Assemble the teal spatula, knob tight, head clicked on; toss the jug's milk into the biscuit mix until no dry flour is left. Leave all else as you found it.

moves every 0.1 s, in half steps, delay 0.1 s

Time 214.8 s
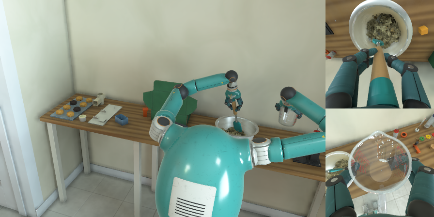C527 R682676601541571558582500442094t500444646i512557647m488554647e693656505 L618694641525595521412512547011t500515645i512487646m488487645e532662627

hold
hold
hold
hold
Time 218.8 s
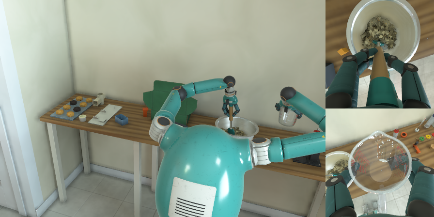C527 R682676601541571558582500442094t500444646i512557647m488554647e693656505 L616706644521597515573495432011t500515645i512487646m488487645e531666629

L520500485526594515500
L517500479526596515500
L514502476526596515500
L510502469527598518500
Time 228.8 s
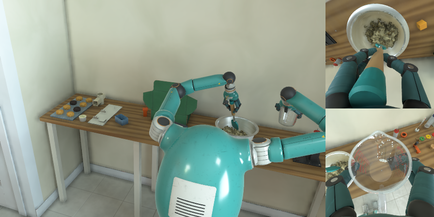C527 R682676601541571558582500442094t500444646i512557647m488554647e693656505 L615695640525594522420507560010t500513644i512486647m488486646e528661629

hold
hold
hold
hold
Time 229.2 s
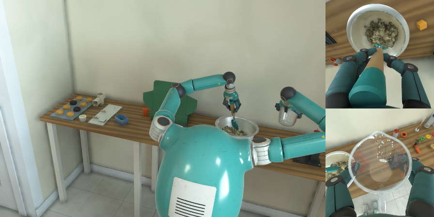C527 R682676601541571558582500442094t500444646i512557647m488554647e693656505 L615695640525594522420507560010t500513644i512486647m488486646e528662629

hold
hold
Lt500472484
hold
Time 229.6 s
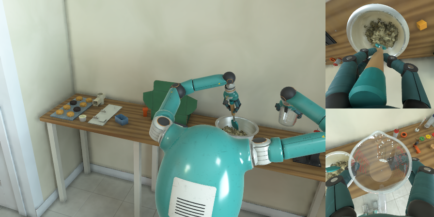C527 R682676601541571558582500442094t500444646i512557647m488554647e693656505 L615695640525594522420507560010t500513644i512486647m488486646e528662629

L496500498501504498500
L490502497502508496500
L484504497503512493500
L478508496505516489500
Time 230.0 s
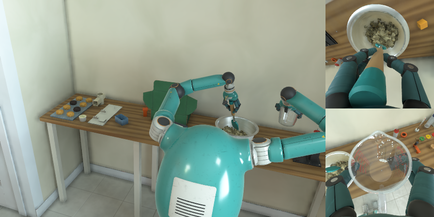C527 R682676601541571558582500442094t500444646i512557647m488554647e693656505 L614696640528594521423508563010t500513644i512486647m488486646e524663630

L470514497506520487500e439518515
L466520497507522486500
L464526496508524484500
L464532496509524482500
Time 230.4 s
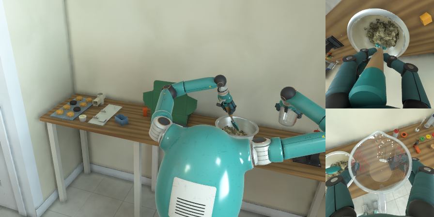C527 R682676601541571558582500442094t500444646i512557647m488554647e693656505 L608699639539590521433512573010t500513644i512486647m488486646e514667632

L464536500509522482500
L466540501510520480500
L467548499510520480500
L469552500509518482500
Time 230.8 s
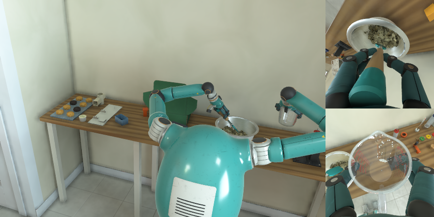C527 R682676601541571558582500442094t500444646i512557647m488554647e693656505 L601706639554582519448515584010t500513644i512486647m488486646e497677633

L472550502507516481500
L478546500503512484500t500473485i500531482
L484536501503508488500
L491526500502506492500
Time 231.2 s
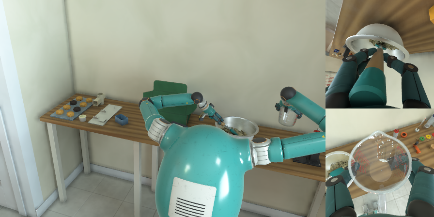C527 R682676601541571558582500442094t500444646i512557647m488554647e693656505 L596717639567573515461517591010t500513644i512486647m488486646e483688631

L494516499500502496500
L496508500499500497500
hold
hold
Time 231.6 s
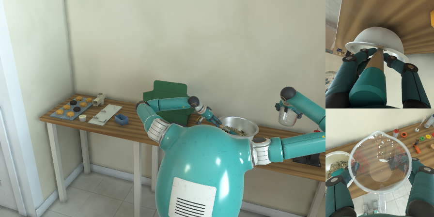C527 R682676601541571558582500442094t500444646i512557647m488554647e693656505 L594721639571569514464518592011t500513644i512486647m488486646e479691629

L500502500
Lm500526487
hold
hold
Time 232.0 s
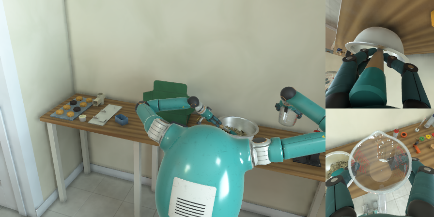C527 R682676601541571558582500442094t500444646i512557647m488554647e693656505 L594721639571569514464518592011t500513644i512486647m488486646e479691629

hold
hold
hold
hold
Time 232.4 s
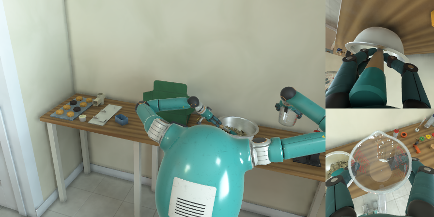C527 R682676601541571558582500442094t500444646i512557647m488554647e693656505 L594721639571569514464518592011t500513644i512486647m488486646e479691629

hold
hold
hold
hold
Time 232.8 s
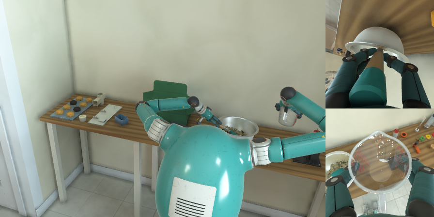C527 R682676601541571558582500442094t500444646i512557647m488554647e693656505 L594721639571569514464518592010t500513644i512486647m488486646e479691629

hold
hold
Lt500474486i500531481
hold
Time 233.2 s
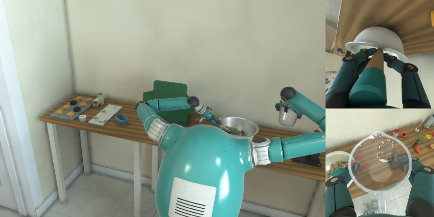C527 R682676601541571558582500442094t500444646i512557647m488554647e693656505 L594721639571569514464518592011t500513644i512486647m488486646e479691629

hold
hold
hold
hold
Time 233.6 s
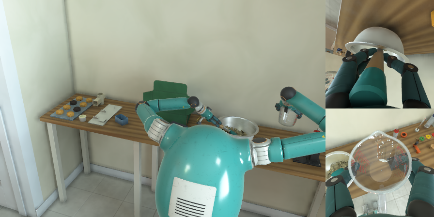C527 R682676601541571558582500442094t500444646i512557647m488554647e693656505 L594721639571569514464518592011t500513644i512486647m488486646e479691629

hold
hold
hold
hold
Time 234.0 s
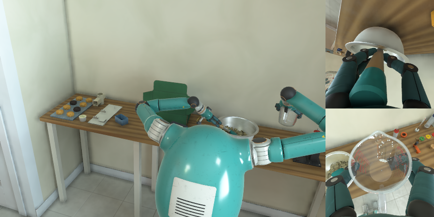C527 R682676601541571558582500442094t500444646i512557647m488554647e693656505 L594721639571569514464518592011t500513644i512486647m488486646e479691629

hold
hold
hold
hold
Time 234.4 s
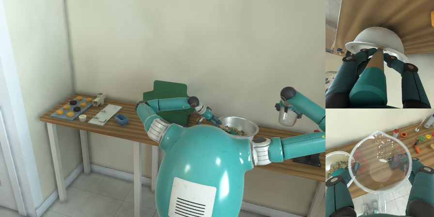C527 R682676601541571558582500442094t500444646i512557647m488554647e693656505 L594721639571569514464518592011t500513644i512486647m488486646e479691629

hold
hold
hold
hold
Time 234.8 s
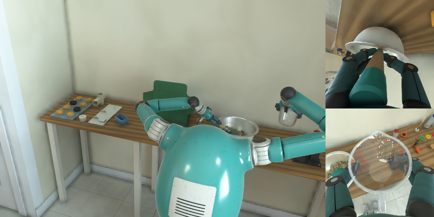C527 R682676601541571558582500442094t500444646i512557647m488554647e693656505 L594721639571569514464518592011t500513644i512486647m488486646e479691629

hold
hold
hold
hold
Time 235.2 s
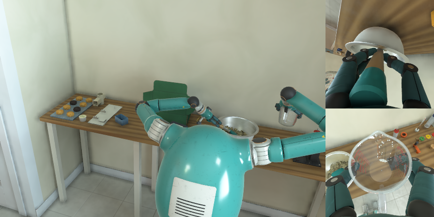C527 R682676601541571558582500442094t500444646i512557647m488554647e693656505 L594721639571569514464518592011t500513644i512486647m488486646e479691629

hold
hold
Lt500474487i500531480m500527486
hold
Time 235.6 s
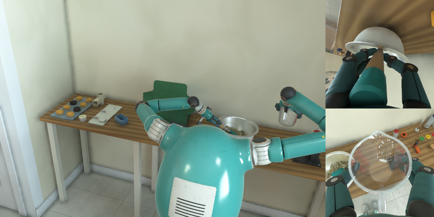C527 R682676601541571558582500442094t500444646i512557647m488554647e693656505 L594721639571569514464518592011t500513644i512486647m488486646e479691629

hold
hold
Rm500470498
hold
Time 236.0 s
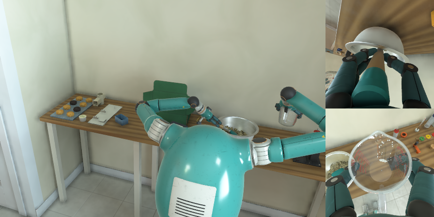C527 R682676601541571558582500442094t500444646i512557647m488554647e693656505 L594721639571569514464518592011t500514644i512487646m488486646e479691629

hold
hold
hold
hold
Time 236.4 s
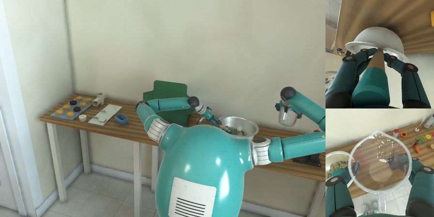C527 R682676601541571558582500442094t500444646i512557647m488554647e693656505 L594721639571569514464518592011t500514644i512487646m488486646e479691629

hold
Lt500476488i500527485m500524488
Lt500489496i500514494m500511496
Lt500501500i500499500m500499500
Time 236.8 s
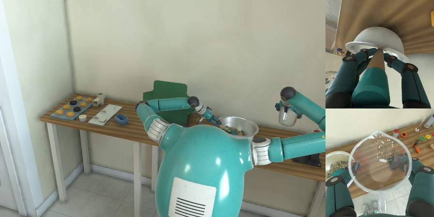C527 R682676601541571558582500442094t500444646i512557647m488554647e693656505 L594721639571569514464518592011t500514644i512487646m488486646e479691629

Lt500502500i500499500m500498500
Lt500503500i500498500m500497500
Lt500503500i500497500m500497500
Lt500510500i500490499m500490499
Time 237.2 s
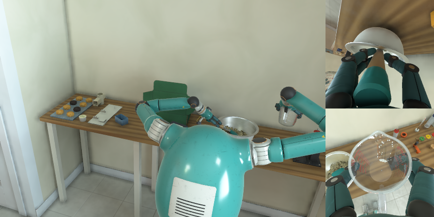C527 R682676601541571558582500442094t500444646i512557647m488554647e693656505 L594721639570570514464518592017t500518645i512484647m488483647e479691629

Lt500518500i500481499m500480499
Lt500521501i500478500m500477500
Lm500484500
Lm500493500
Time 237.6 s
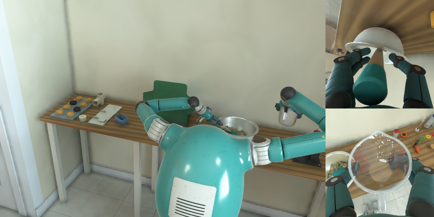C527 R682676601541571558582500442094t500444646i512557647m488554647e693656505 L594721639570570514464518592049t500533645i512468646m488467646e479691629

hold
hold
Lt500501500
hold
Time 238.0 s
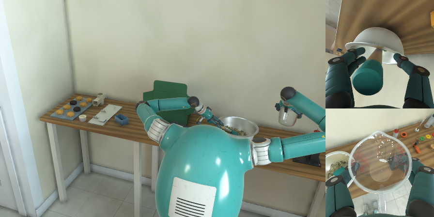C527 R682676601541571558582500442094t500444646i512557647m488554647e693656505 L594721639570570514464518592064t500541646i512460647m488460646e479691629

hold
hold
hold
hold
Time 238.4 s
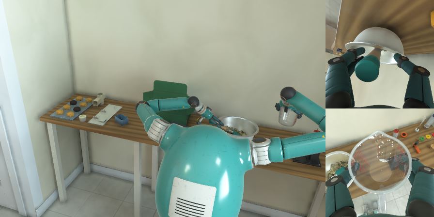C527 R682676601541571558582500442094t500444646i512557647m488554647e693656505 L594721639570570514464518592065t500541646i512460647m488460646e479691629

hold
hold
L496498498
L495496497
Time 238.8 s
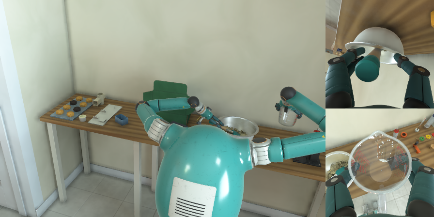C527 R682676601541571558582500442094t500444646i512557647m488554647e693656505 L594721639570570514464518592065t500541646i512460647m488460646e479691629

L488488497e488484497
L479478492
L471470490
L468466489
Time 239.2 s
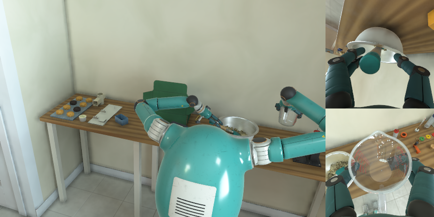C527 R683675601541571558582500442094t500444646i512557647m488554647e693655505 L592718638570570514464518592065t500541646i512460647m488460646e476688628

L466458488
L464454487
L463450489
L466446488
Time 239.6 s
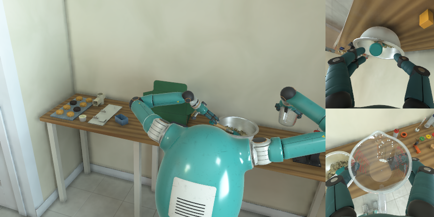C527 R682676601541571558582500442094t500444646i512557647m488554647e693655505 L583708635570570514464518591065t500541646i512460647m488460646e468681625

L461446492
L453450495
L443458503500502500500
L431466513
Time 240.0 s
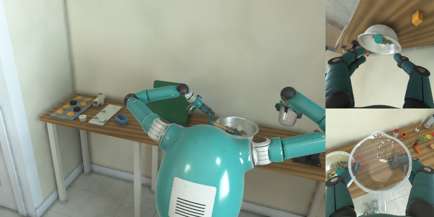C527 R683676601541571558582500442094t500444646i512557647m488554647e693655505 L576698634570570514464518591065t500541646i512459647m488460646e462676621

L426470520e439466446
L423472521
L422472520502500501500
L421472521
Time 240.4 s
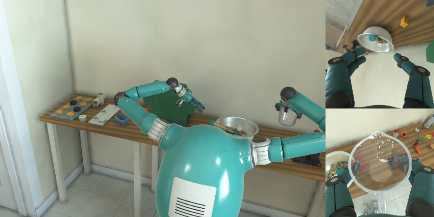C527 R682676601541571558582500442094t500444646i512557647m488554647e693655505 L560691637571570514464518592065t500541646i512459647m488460646e449669610

L425474521
L430476520
L444480515
L460486509
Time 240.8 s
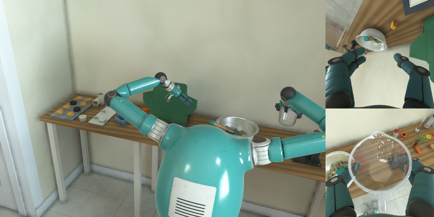C527 R682676601541571558582500442094t500444646i512557647m488554647e693655505 L542685643571569514464518592065t500541646i512459647m488460646e439660593

L478494505
L492498503
hold
hold
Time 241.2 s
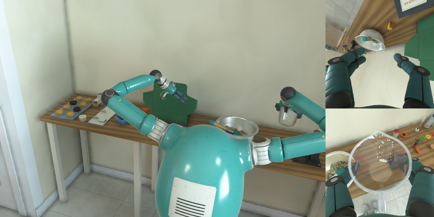C527 R682676601541571558582500442094t500444646i512557647m488554647e693655505 L538684644571570514464518592065t500541646i512459647m488460646e438658591

hold
B500501500
B500503500
B501505500
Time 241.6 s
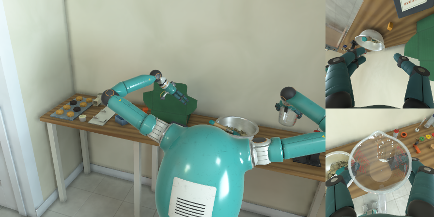C527 R682676601541571558582500442094t500444646i512557647m488554647e693655505 L538684644570570514464518592065t500541646i512459647m488460646e438658591

B501507500
B501510500
R498498499 B501512500
B502514500
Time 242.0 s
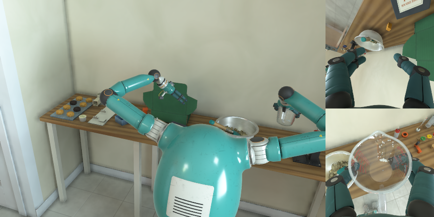C527 R680676603541571558582500442094t500444646i512557647m488554647e690655506 L535684645570570514464518592065t500541646i512459647m488460646e435658593

B502517501
B502519501
B502521500
B503522500
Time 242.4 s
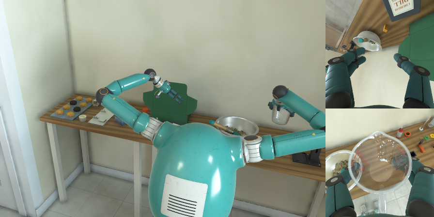C527 R672676607541571558582500443094t500444646i512557647m488554647e681656510 L528684649570570514464518592065t500541646i512459647m488460646e427658597

B503524501
B503526501
B503529500
B504530500
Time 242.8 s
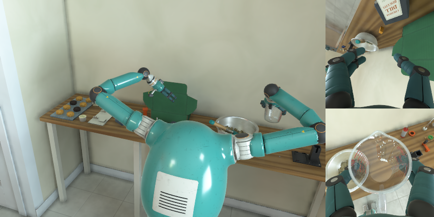C527 R664676611541571558582500443094t500444646i512557647m488554647e674656514 L519684653570570514464518592065t500541646i512459647m488460646e419658600

B504531501
B504533501
B504534500
B504535500
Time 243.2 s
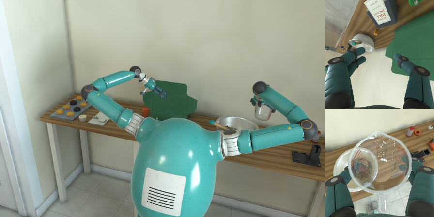C527 R651676617541571558582500443094t500444646i512557647m488554647e662656521 L506684659570570514464518592065t500541646i512459647m488460646e407658606

B504536501
B504538501
B504538501
B505539501
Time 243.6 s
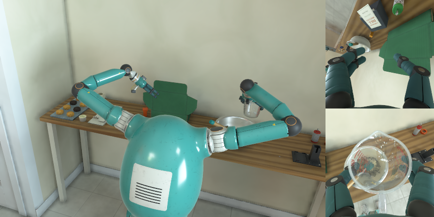C527 R636676624541571558582500443094t500444646i512557647m488554647e647656528 L492684666570570514464518591065t500541646i512459647m488460646e392658613

B505539501
B505540500
B504540500
B504540501
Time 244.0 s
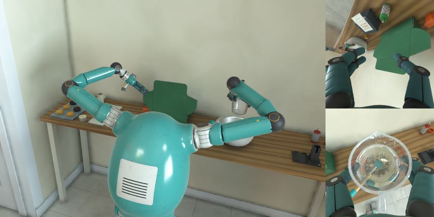C527 R621676632540571558582500443094t500444646i512557647m488554647e632656536 L476684673570570515463518591065t500541646i512459647m488460646e376658620

B505540501
B505540501
B505539500
B504539500
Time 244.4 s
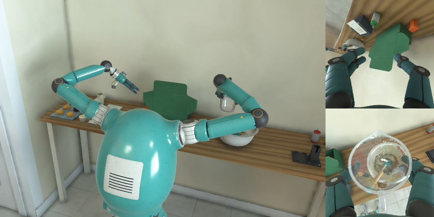C527 R604676640540571558582500443094t500444646i512557647m488554647e616655544 L459684681570570515463518591065t500541646i512459647m488460646e360658627

B504539501
B504538501
B505537501
B505536501
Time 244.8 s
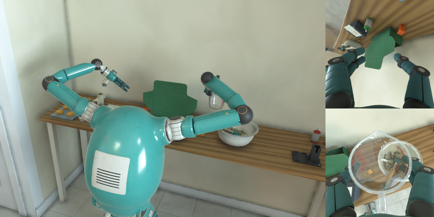C527 R587676649540571558582500443094t500444646i512557647m488554647e597656553 L442684689570570515463518591065t500541646i512459647m488460646e341658636

B504534501
B503533500
B503532500
B504531500
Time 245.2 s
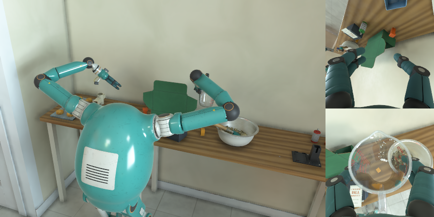C527 R575676655540571558583500444094t500444646i512557647m488554647e586656558 L430684695570570515463518591065t500541646i512459647m488460646e330658641

B504529501
B503528501
B503526501
B503524500
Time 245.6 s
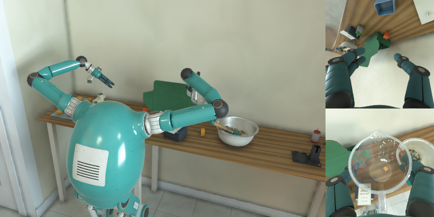C527 R561676661540571558583500444094t500444646i512557647m488554647e572656565 L416684701570570515463518591065t500541646i512459647m488460646e316658647

B503521500
B502519500
B502518500
B502516500
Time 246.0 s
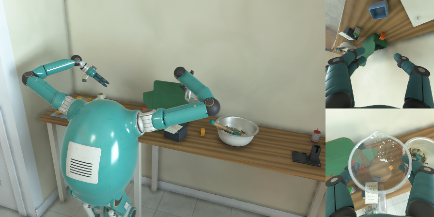C527 R554676665540571558583500444094t500444646i512557647m488554647e566656568 L409684705570570515463518591065t500541646i512459647m488460646e310658650

B501513501
B501511501
B501509500
B501506500
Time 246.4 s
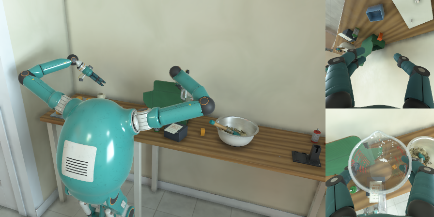C527 R548676668540571558583500444094t500444646i512557647m488554647e560656571 L403684707570570515463518591065t500541646i512459647m488460646e304658653

B501504500
hold
hold
hold
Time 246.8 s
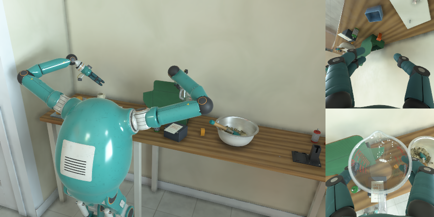C527 R546676668540571558583500444094t500444646i512557647m488554647e559656572 L401684708570570515463518591065t500541646i512459647m488460646e302658654

hold
hold
R486498502
R471502504500498500500
